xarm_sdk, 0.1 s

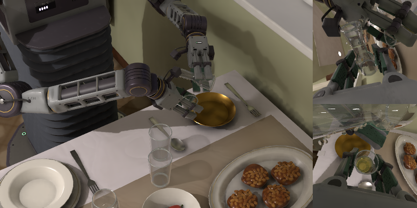R 574 211 123, 13 71 -70, 98 -18 0, 44. L 583 243 217, 88 -45 -15, -16 3 -99, 47. Camera 1507 -465 1245, -62 37 -70, 52 85 -1
right.set_servo_cartesian([574.2, 211.1, 123.3, -179.7, -45.8, 79.3])
right.set_gripper_position(333)
left.set_servo_cartesian([582.7, 243.5, 217.3, -98.8, -2.9, -116.9])
left.set_gripper_position(354)

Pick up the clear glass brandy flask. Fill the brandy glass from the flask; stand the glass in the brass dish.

right.set_servo_cartesian([569.8, 234.3, 108.6, -179.7, -45.8, 86.2])
right.set_gripper_position(259)
left.set_servo_cartesian([561.3, 264.2, 202.5, -102.6, -19.0, -115.7])
left.set_gripper_position(284)
